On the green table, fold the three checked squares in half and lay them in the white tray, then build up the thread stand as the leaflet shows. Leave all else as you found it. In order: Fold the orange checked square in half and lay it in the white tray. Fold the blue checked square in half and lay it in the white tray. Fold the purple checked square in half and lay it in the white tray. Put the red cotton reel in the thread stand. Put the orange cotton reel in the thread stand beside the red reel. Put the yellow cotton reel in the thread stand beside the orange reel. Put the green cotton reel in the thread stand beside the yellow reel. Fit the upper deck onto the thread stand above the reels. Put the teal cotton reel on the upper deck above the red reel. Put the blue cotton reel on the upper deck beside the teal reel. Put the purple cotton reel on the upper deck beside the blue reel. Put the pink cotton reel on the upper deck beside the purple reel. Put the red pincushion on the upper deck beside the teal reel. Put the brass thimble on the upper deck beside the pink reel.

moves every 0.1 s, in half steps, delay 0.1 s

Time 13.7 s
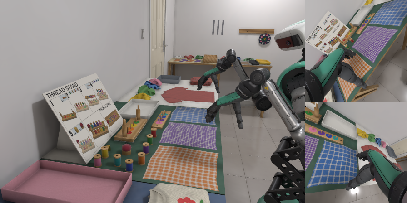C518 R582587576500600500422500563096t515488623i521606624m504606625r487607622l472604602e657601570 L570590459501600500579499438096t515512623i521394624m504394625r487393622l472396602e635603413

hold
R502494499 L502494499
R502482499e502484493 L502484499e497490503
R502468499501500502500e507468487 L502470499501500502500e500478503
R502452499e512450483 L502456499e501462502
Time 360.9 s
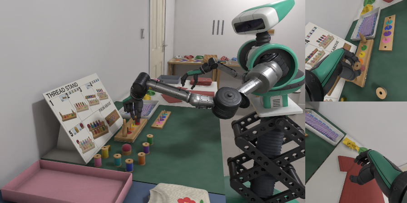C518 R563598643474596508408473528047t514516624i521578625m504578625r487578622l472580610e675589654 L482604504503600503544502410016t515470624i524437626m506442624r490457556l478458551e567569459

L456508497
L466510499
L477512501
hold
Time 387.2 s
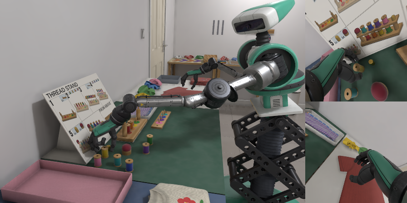C518 R563598643474596508408473528047t514516624i521578625m504578625r487578622l472580610e675589654 L454619460501600500600499494041t515481624i524425625m506425625r491460566l479461560e561563468

Lt500495500i500504500m500505500
hold
Li500504500m500505500
Lt500496500i500504500m500505500
Lt500496500i500504500m500505500
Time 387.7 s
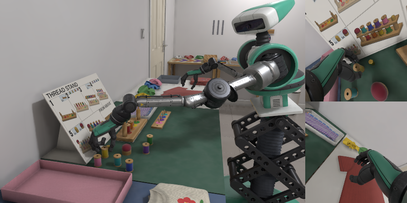C518 R563598643474596508408473528047t514516624i521578625m504578625r487578622l472580610e675589654 L454619460501600500600499494032t515477624i524429625m506430625r491460566l479461560e561563468

Lt500496500i500504500m500505500
Lt500496500i500504500m500505500
Lt500496500i500504500m500505500
Lt500501500i500504500m500500499
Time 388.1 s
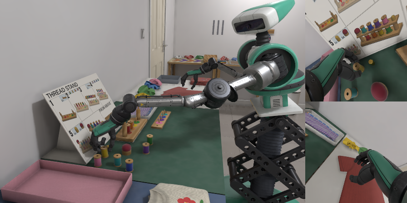C518 R563598643474596508408473528047t514516624i521578625m504578625r487578622l472580610e675589654 L454619460501600500600499494023t515473625i524435625m506436625r491460566l479461560e561563468

Li500504501m500499500
Lt500494499i500501500m500503499
Lt501483496i499504498m500508498r500500498l500500498
Lt502482495i499505497r500500497
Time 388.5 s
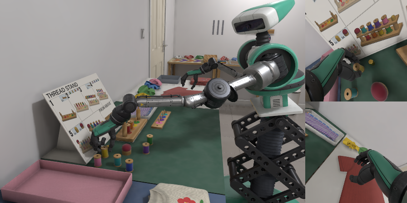C518 R563598643474596508408473528047t514516624i521578625m504578625r487578622l472580610e675589654 L454619460501600500600499494022t515473625i524437626m506436625r491460566l479461560e561563468

Lt502482495i499507498m499509497l500500497
Lt502482494i499509497m499510496r500500497
Lr500500497l501500498
Lt501482494l501499498
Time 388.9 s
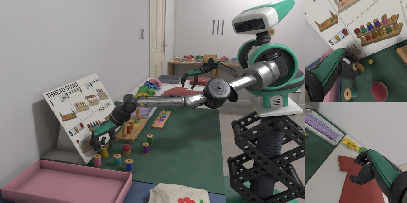C518 R563598643474596508408473528047t514516624i521578625m504578625r487578622l472580610e675589654 L454619460501600500600499494019t516470624i524436625m506437625r491460562l479461556e561563468

Lt501481494i498510497r499500497l501499498
Lm500510496l500500498
Lt501480494r500500497l500500498
Lr500499497l500500498
L500498500t501479493m500511496l500499498
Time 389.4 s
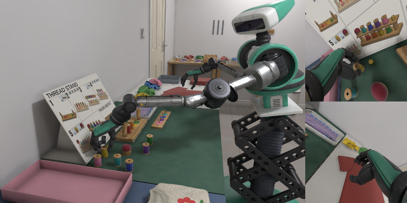C518 R563598643474596508408473528047t514516624i521578625m504578625r487578622l472580610e675589654 L454619460501600500600499494019t516471624i523436625m506437625r490460559l479460553e561563468

L500490500i499511497
L500482500t501478492m499511495r500499499l500499499
L502470499r500498499
L503462500
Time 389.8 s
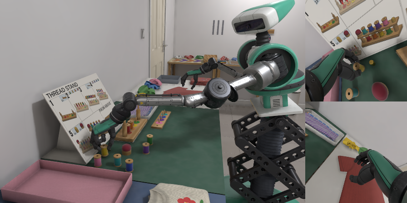C518 R563598643474596508408473528047t514516624i521578625m504578625r487578622l472580610e675589654 L454617460501600500600499494018t515470624i524436625m506437625r490459557l478459552e561563467

L506452501t501477492i498512496m500512495
L511446504
L522444511500502500500t501476492e523504458
L534450516500506500500e529508450
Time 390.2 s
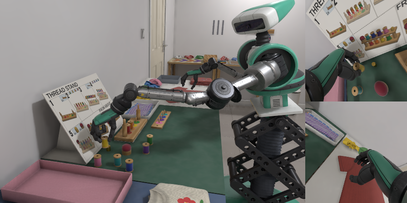C518 R563598643474596508408473528047t514516624i521578625m504578625r487578622l472580610e675589654 L455607460500600500600500494018t515470624i524437625m506438625r490458556l478459551e563563464

L540462524500514500500
L541472531501522502500
L544480539501526502500
L547484545501526502500
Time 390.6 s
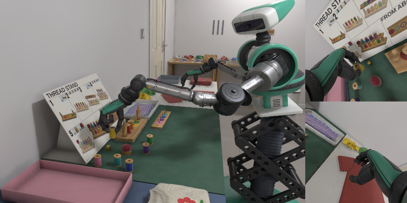C518 R563598643474596508408473528047t514516624i521578625m504578625r487578622l472580610e675589654 L463600465499600499599501483018t515470624i524437625m506438625r490458556l478459551e569565454

L549486550500526500500
L547490552500526500500
L547494552502524499500
L544496554503520500500
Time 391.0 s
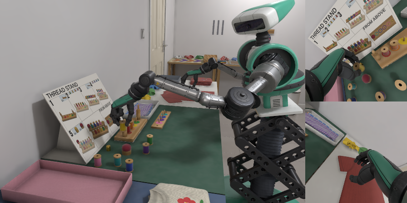C518 R563598643474596508408473528047t514516624i521578625m504578625r487578622l472580610e675589654 L472597475498600499594502466018t515470624i524437625m506438625r490458556l478459551e575567448

L541498560503512500500
L537500565
L533500569
L528500573
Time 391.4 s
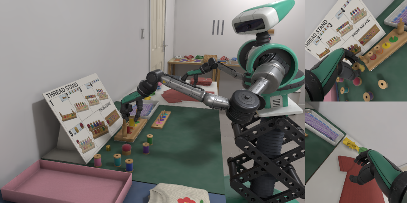C518 R563598643474596508408473528047t514516624i521578625m504578625r487578622l472580610e675589654 L480597487497600500592503460018t515470624i524437625m506438625r490458556l478459551e578569445

L524500574
L520500572e487506516
L512502572500502500500
L508506573
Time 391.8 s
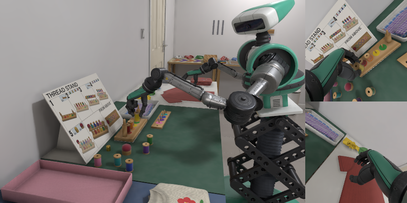C518 R563598643474596508408473528047t514516624i521578625m504578625r487578622l472580610e675589654 L485597502497600500592503460018t515470624i524437625m506438625r490458556l478459551e577571448

L501510577
L493516578
L486520568
L483522555t502476491i497513495m500512494
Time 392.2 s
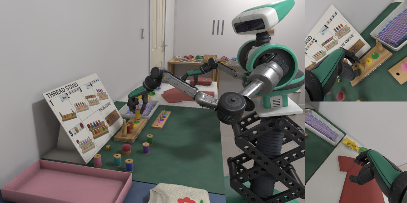C518 R563598643474596508408473528047t514516624i521578625m504578625r487578622l472580610e675590654 L484600517498600500591502459018t515470624i524437625m506438625r490458556l478459551e572574455

L479520538
L479518525
L481516515
L486514511
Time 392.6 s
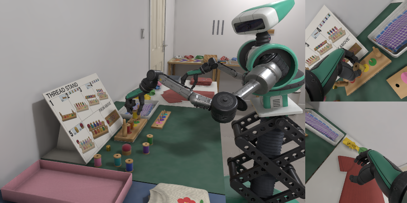C518 R563598643474596508408473528047t514516624i521578625m504578625r487578622l472580610e675590654 L480604524498600500591502459018t515471624i523437625m507438625r490458556l478459551e569576463

hold
hold
L500500500
hold
L500500500
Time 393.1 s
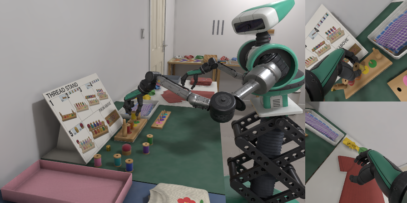C518 R563598643474596508408473528047t514516624i521578625m504578625r487578622l472580610e675590654 L479605525497600500591503459018t515471624i523437625m507438625r490458556l478459551e568576465

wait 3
L499502498
hold
L500502500
L500502500
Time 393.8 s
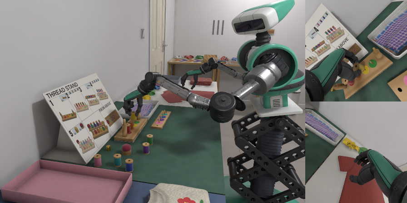C518 R563598643474596508408473528047t514516624i521578625m504578625r487578622l472580610e675590654 L478606525497600500591502459018t515471624i523437625m507438625r490458556l478459551e568576465

hold
L500504500
hold
L500504500
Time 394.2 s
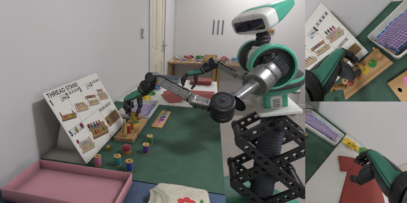C518 R563598643474596508408473528047t514516624i521578625m504578625r487578622l472580610e675590654 L478607525497600500591502459018t515471624i523437625m507438625r490458556l478459551e568577465

L500504500
L502506499
L502506499
L500508500i499512496m499512495
